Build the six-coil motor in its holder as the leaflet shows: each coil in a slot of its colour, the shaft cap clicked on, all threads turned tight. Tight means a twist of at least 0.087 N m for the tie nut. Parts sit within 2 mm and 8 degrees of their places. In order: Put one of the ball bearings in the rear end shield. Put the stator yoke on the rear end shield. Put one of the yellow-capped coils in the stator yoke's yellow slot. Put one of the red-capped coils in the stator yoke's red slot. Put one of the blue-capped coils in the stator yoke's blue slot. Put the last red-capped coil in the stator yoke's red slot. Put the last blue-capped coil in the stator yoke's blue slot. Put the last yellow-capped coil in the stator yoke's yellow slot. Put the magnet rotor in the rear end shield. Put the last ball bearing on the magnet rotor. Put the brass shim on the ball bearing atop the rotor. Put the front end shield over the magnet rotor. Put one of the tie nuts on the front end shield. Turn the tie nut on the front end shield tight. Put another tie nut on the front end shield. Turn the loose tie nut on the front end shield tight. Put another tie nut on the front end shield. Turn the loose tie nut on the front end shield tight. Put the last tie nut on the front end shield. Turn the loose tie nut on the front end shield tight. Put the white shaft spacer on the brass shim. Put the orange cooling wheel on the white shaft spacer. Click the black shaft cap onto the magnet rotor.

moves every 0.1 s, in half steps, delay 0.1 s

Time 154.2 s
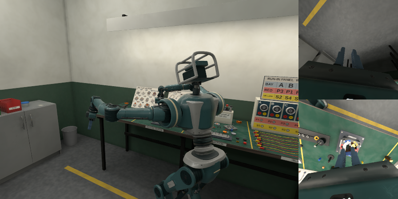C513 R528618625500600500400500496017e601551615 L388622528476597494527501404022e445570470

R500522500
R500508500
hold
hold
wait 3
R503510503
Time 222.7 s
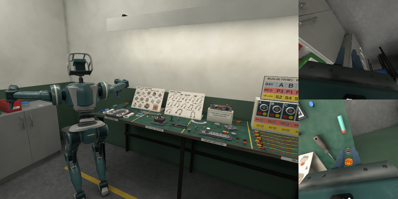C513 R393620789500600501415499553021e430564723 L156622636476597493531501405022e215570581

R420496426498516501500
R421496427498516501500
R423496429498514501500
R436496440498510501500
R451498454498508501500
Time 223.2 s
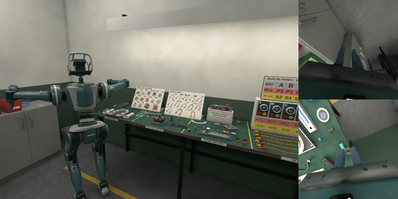C513 R374619772500600501422499563021e430563723 L156622636476597493531501405022e215570581

R474500474
R490500491500502500500
hold
hold
hold
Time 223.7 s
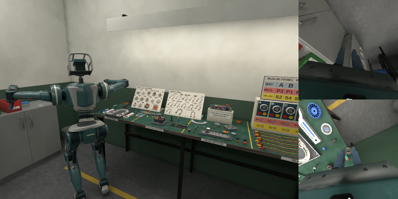C513 R366619764500600500425499567021e429562724 L156622636476597493531501405022e215570581

B497497494
B491493484
B484488472
B478483462
B473479452
B468476443
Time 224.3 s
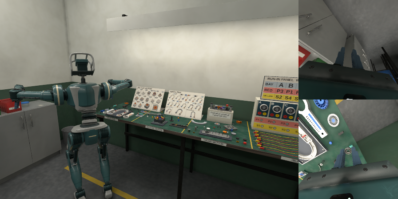C513 R383619760500600500430500572021e443562715 L165622648476597495524501403022e220570588

B463473434
B459470428
B457468424
B455467421
B454467420
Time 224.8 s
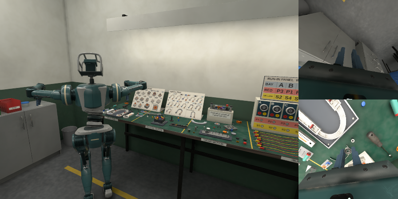C513 R433619741500600500447499585021e487562679 L196622678475597500502501400022e239570610

B454467419
B456468422
B458470426
B461472431
B464474437
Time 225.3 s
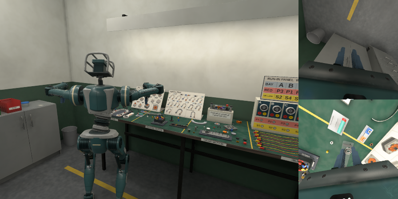C513 R497619693500600501477499597021e525562624 L252622708476597508471500404022e268570629

B469477445
B475480454
B481485465
B487490476
B493495488
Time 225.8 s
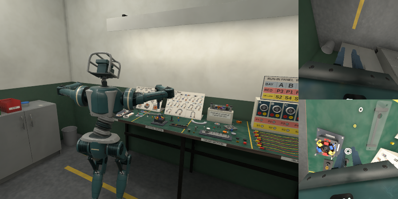C513 R526619656500600501496499600021e541562583 L288622717478597512453501412022e289570636

hold
hold
hold
hold
R501500498
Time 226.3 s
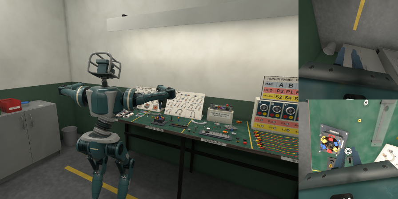C513 R529619652500600500498500600021e542562578 L292622718479597513451501413022e292570637

R498496485
R497490468
R497484445
R497482432
R496484430
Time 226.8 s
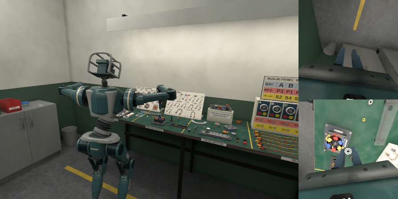C513 R528617646500600501498499600021e543564572 L292622718479597513451501413022e292570637

R495492438
R498508464
R500522487
R499520498
R500508500498500499500
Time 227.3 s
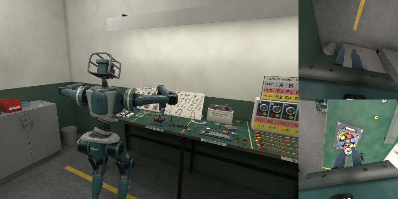C513 R528617633500600501498499600021e543569560 L292622717479597513451501413022e292570637

R500500500
hold
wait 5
R499500502
hold
hold
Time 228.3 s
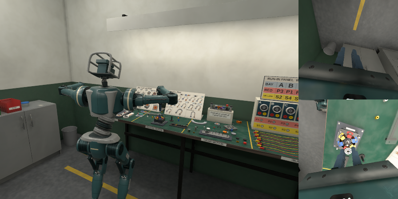C513 R527618633500600500498500600021e543569561 L292622718479597513451501413022e292570637

hold
R499518498501500502500
R497534497503500503500
R497538497504500501500
R498532499504500501500
R498524499
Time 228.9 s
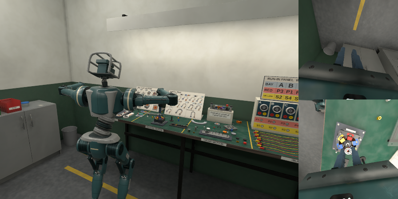C513 R527624633499600502498498600021e543570559 L292622718479597513451501413022e292570637

R500514500
R500506500
R500502500
hold
hold
R500512500
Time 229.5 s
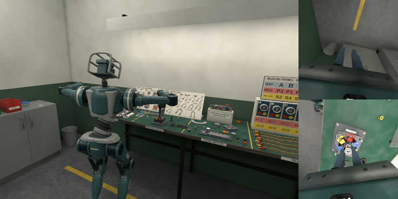C513 R527627633499600502498498600021e543571559 L292622718479597513451501413022e292570637

R500524500
R500532500
R500530500
R500524500
R500516500
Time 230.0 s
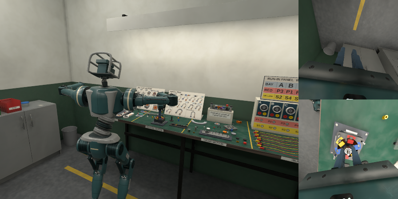C513 R527632633499600502498498600021e543571559 L292622718479597513451501413022e292570637

hold
hold
hold
R499500502500500500510
R499500502500500500505
hold
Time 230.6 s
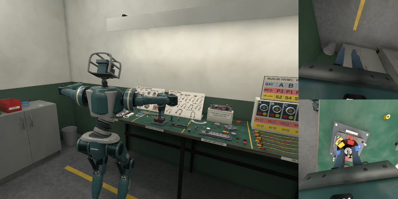C513 R527634633499600502498498600024e543572559 L292622718479597513451501413022e292570637

hold
R501494498
R501482498
R500464500
R500452500
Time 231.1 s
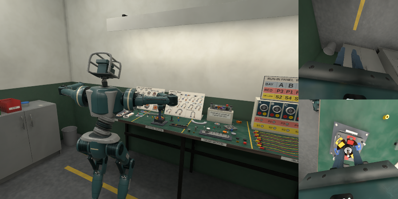C513 R527633633499600502498498600026e543572559 L292622718479597513451501413022e292570637

R498448499
R500456500
R500470500
R500486500
hold
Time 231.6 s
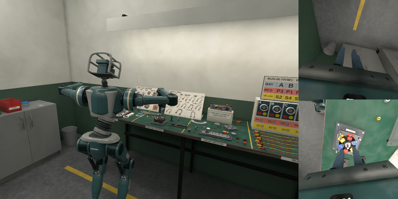C513 R527622633499600502498498600026e543571559 L292622718479597513451501413022e292570637

hold
R519502491500502500500
R543502481498504499503
R567502472498506499500
R582502468498506499504
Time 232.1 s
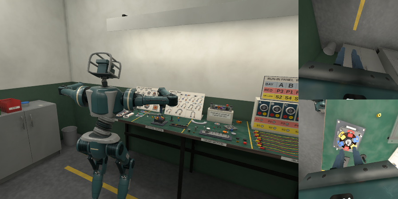C513 R531621631499600502499498600027e543571557 L292622718479597513451501413022e292570637

R590502464500508500500
R593502461499508498500
R593502461499508498500e493518473
R593502461499508498500e495516482
R590510462498508499500e496512486 Le498504499
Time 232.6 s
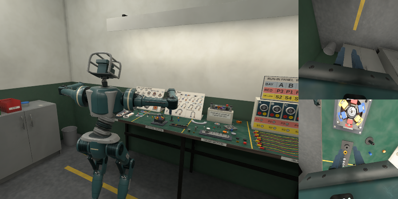C513 R551622622499600501505499600031e542575548 L292622718479597513451501413022e292571637

R580522467499506498503
R550544479499504498500
R519560491
R504554499
R500540500
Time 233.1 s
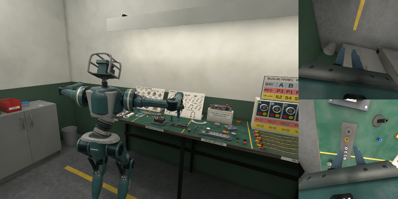C513 R570630614500600500510500599034e541577546 L292622718479597513451501413022e292571637

R498522501
hold
hold
hold
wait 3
R500500500502546501500
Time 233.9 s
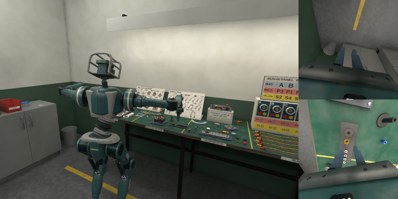C513 R569636614500600500510500599034e541577546 L292622718479597513451501413022e292571637

R500500500501592502500
R500500500501612502500
R502498501499612502500
R500500500499614502500
R500500500501614502500
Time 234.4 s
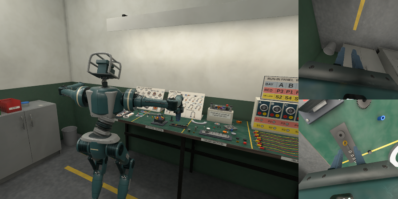C513 R570636614500600500574500567034e541577546 L292622718479597513451501413022e292571637

R500500500501614502500
R500500500501614502500
R500500500499612502500
R500500500499612502500
R500500500499614502500
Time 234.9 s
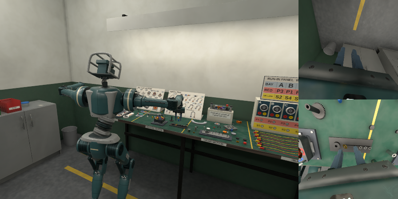C513 R570635614500600500596501471034e541576546 L292622718479597513451501413022e292571637

R500500500500614500500
R500500500500612500500
R498500499502606501500
R496504499505568491500
R492510500504528480500
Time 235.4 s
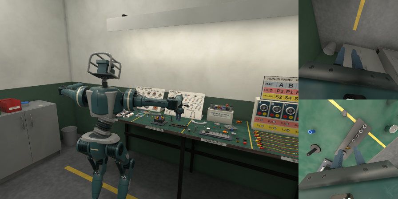C513 R570635614500600500535500406034e541575545 L292622718479597513451501413022e292571637

R488512499503506474500
R488512499505502470500
R488512499505502468500
R488512499505502470497
R487510500505504470500
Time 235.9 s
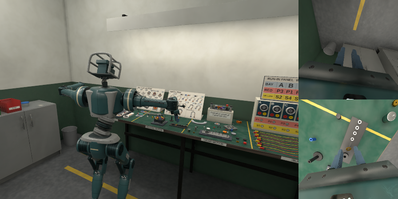C513 R567638614524597503513500401034e539576540 L292622718479597513451501413022e292571637

R488510499503504470500
R488510499504502472500
R488510499503502476500
R492504500503502484500e494542492 Le498500499
hold
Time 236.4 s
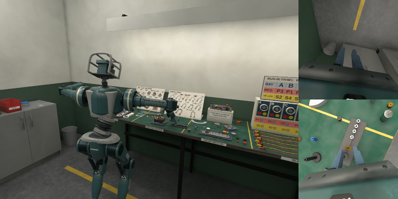C513 R564641614549587505510500401031e539575538 L292622718479597513451501413022e292571637

R499500502
hold
hold
hold
hold
R508508502
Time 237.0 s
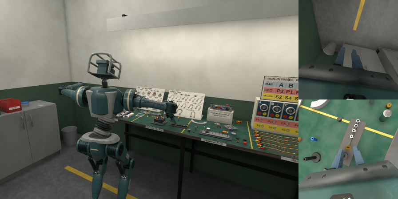C513 R564641614551586505510500400031e538580537 L292622718479597513451501413022e292571637

R514516502500502500500
R516522503
R514522502500502500500
R512518501
R508514500e503488509
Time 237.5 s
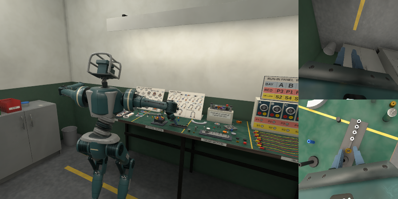C513 R567646614551586504508500400031e539580539 L292622718479597513451501413022e292571637

hold
hold
R500502500
R500502500499500502479
hold
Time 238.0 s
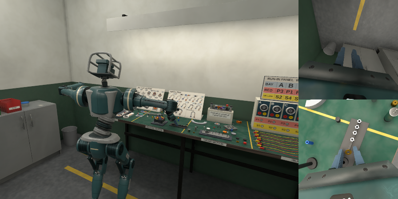C513 R568647614551586504508500400031e539578540 L292622718479597513451501413022e292570637

hold
hold
hold
hold
R498490499
R494480500
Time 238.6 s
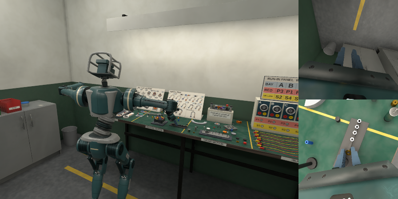C513 R568647614551586504508500400018e539578541 L292622718479597513451501413022e292570637

R492470500500500508500
R492468500498500520500
R496466499496500528500
R496466499497500530500
R496464499497500532500
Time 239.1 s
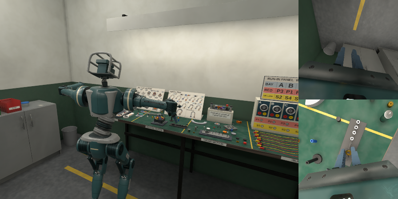C513 R566640614540592503508500400018e539579539 L292622718479597513451501413022e292570637

R496462499497500532500
R494462500496500534500
R494464500496500534500
R494464500497500532500
R494462500497500532500
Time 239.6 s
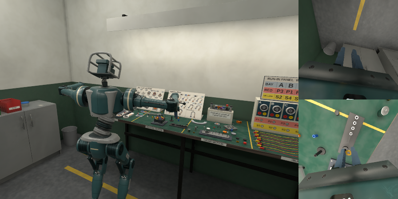C513 R564629614507600500508500400018e540578541 L292622718479597513451501413022e292570637

R494462500497500532500
R496468499498500529500
R498480499499500516500
hold
hold
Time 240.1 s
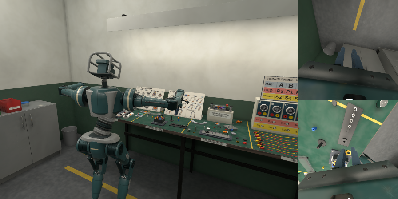C513 R563621614484599499508501400018e541575547 L292622718479597513451501413022e292570637

hold
hold
hold
R500502500
R500504500
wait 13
R480496511
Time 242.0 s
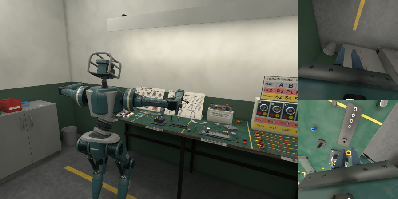C513 R563622614485599499508500400018e541575547 L292622718479597513451501413022e292570637

R458490523
R433484537
R418482545499502502500
R409480548
R408480550
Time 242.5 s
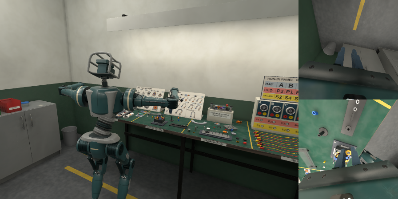C513 R551619621485599499508500400018e542574549 L292622718479597513451501413022e292570637

R411482547
R423490542
R451508525
R480524511
R495522503
